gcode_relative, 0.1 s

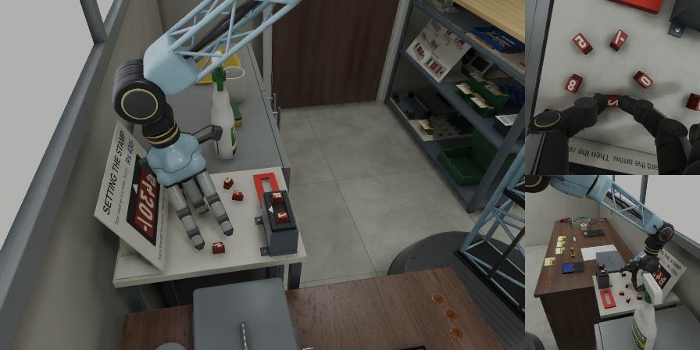R 836 -297 29, -23 4 -97, 5 100 3, 13, tips 0 -19 176, 30 119 162, 0 18 178, -30 119 162. Camera 931 253 598, -30 -67 -68, -91 41 -1

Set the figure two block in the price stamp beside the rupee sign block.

G91 G1 X0.1 Y0.0 Z3.4 A0.0 B0.0 C0.0 S0.4
M100 (index) 0.0 -2.7 1.9
M100 (ring) 0.0 -2.4 2.0
